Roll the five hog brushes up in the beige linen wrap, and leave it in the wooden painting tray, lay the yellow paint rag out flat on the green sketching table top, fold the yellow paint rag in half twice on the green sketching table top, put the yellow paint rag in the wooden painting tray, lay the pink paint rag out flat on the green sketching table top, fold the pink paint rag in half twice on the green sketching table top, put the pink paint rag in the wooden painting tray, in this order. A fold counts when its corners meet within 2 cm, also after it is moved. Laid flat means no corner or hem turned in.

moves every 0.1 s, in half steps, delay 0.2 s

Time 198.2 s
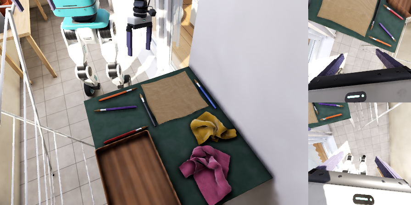C555 R372604450500600500400500497128e305549484 L474665446491594466436469430128e504621538

L388516466487538476500
L388500466482538475500
L392488471481536477500e452522436
L397478474480532479500e454512440
L407470477479528481500e454508447
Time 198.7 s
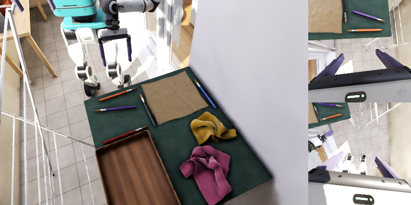C555 R371604450500600500400500497128e305549484 L444673438501591459410483461128e490636519

L415468482480526483500e459506455
L426468488482524487500e464502462
L438472491485518491500e470500468
L450476494486514492500
L465482496490510494500
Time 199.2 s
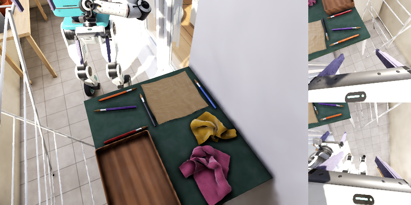C555 R371604450500600500400500497128e305549484 L421666432504582443401495487128e478638504

L480488498495506497500
L493496500
hold
hold
hold
